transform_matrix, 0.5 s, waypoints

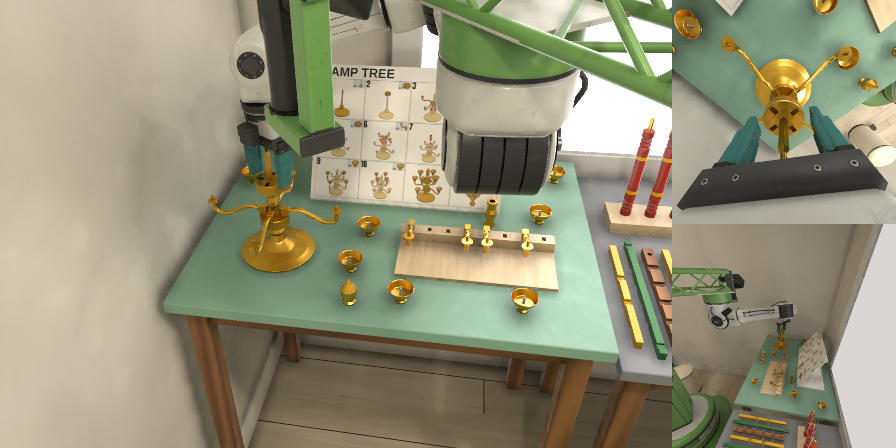R 806 103 183, 0 0 -100, -94 -34 0, 69. Base. Camera -120 425 765, 73 -36 -59, -47 -88 -4
matrix: 0.339 -0.941 -0.003 0.806 -0.941 -0.339 -0.004 0.103 0.002 0.004 -1.000 0.183; gripper: 0.069
base: 0.000 0.000 0.000

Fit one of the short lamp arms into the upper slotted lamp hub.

matrix: 0.746 -0.666 -0.007 0.824 -0.666 -0.746 0.001 0.045 -0.006 0.004 -1.000 0.211; gripper: 0.049
